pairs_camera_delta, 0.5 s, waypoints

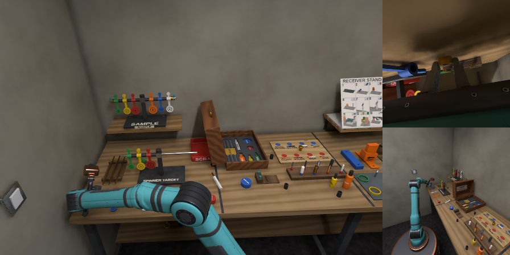R -441 337 1258, 24 9 97, -96 -10 24, 25. Base. Camera 939, -4 -86 -52

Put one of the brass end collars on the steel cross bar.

position x=-1 y=-20 z=-24 rotation rx=+0.5 ry=-0.2 rz=-0.1 grip=-24 | base forward=+0 left=+0 turn_left=+0.0
